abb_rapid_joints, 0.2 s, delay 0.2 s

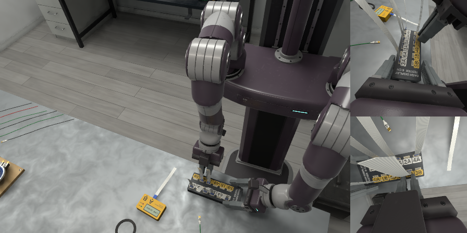R joints -6 38 39 120 4 -33 3, 336 -169 838, 28 -1 -96, -2 -100 0, 14. L joints -13 61 34 87 102 56 -1, 374 -67 828, -2 -83 -56, -100 2 0, 70. Torso joints 770. Base. Camera 757 -14 1685, -56 -32 -76, -39 92 -10
T_ROB_R: MoveAbsJ [-5.9,38.0,38.6,120.4,4.2,-33.5,3.3], vmax, fine, tool0;
T_ROB_R: g_MoveTo 13.7;
T_ROB_L: MoveAbsJ [-12.7,60.6,33.5,86.6,101.9,56.0,-0.6], vmax, fine, tool0;
T_ROB_L: g_MoveTo 69.6;
Set_torso [769.6];
Set_base [0.0,0.0,0.0];

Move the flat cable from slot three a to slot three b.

T_ROB_R: MoveAbsJ [-17.1,37.7,37.7,119.9,10.0,-30.9,8.7], vmax, fine, tool0;
T_ROB_L: MoveAbsJ [-13.2,61.3,33.6,86.0,102.6,54.9,-0.7], vmax, fine, tool0;
T_ROB_L: g_MoveTo 59.1;
Set_torso [768.7];
Set_base [0.3,0.1,0.0];
